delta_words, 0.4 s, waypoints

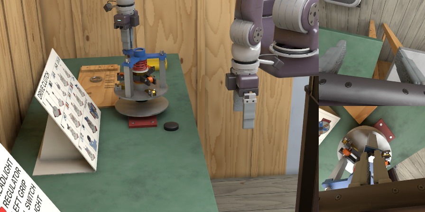R -135 614 1866, 1 100 0, 47 0 88, 12. L 198 606 1237, 0 100 0, 9 0 -100, 94. Base. Camera 856, -1 42 91, 100 3 0

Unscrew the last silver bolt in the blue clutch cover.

R right 0 tipaway 0 open 11 L right 0 tipaway 0
